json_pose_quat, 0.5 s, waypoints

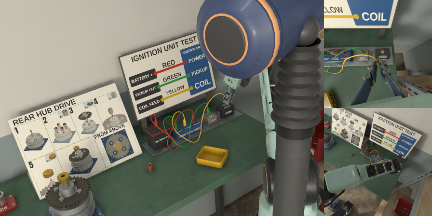R 654 -361 116, 44 -5 -90, 20 -97 16, 11. Base. Camera -386 524 861, 77 -41 -49, -53 -84 -12
{"arm": {"position": [0.654, -0.361, 0.116], "rotation": [0.055, 0.967, 0.116, 0.222], "gripper": 0.011}, "base": [0.000, 0.000, 0.000]}

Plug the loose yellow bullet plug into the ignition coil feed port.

{"arm": {"position": [0.695, -0.383, 0.104], "rotation": [-0.001, 0.942, 0.000, 0.337], "gripper": 0.000}}
